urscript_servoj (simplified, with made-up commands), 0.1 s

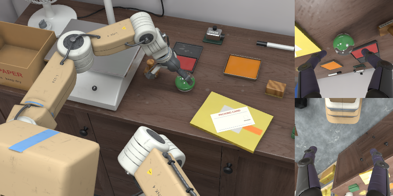R joints 129 -12 -88 89 -84 36 104, 284 20 219, 0 0 -100, 0 100 0, 126, tips 0 -74 146, 0 74 147. L joints 99 50 -101 59 -66 -3 25, 559 512 78, 39 10 -91, -26 97 0, 85, tips 0 51 146, 0 -51 146. Torso joints 434. Camera 127 -417 1190, 20 61 -77, 90 -42 -10
right: servoj([2.2476, -0.2089, -1.5340, 1.5555, -1.4667, 0.6203, 1.8100])
right: rq_move(0)
right: set_thumb([0.000, -0.074, 0.146])
right: set_index([0.000, 0.074, 0.147])
left: servoj([1.7342, 0.8725, -1.7595, 1.0376, -1.1469, -0.0592, 0.4320])
left: rq_move(83)
left: set_thumb([0.000, 0.051, 0.146])
left: set_index([0.000, -0.051, 0.146])
set_torso([0.434])

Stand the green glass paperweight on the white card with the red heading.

right: servoj([2.2475, -0.2090, -1.5346, 1.5547, -1.4667, 0.6204, 1.8091])
left: servoj([1.6675, 0.8289, -1.7703, 0.9472, -1.0765, -0.0380, 0.3978])
left: rq_move(82)
left: set_index([0.000, -0.050, 0.147])
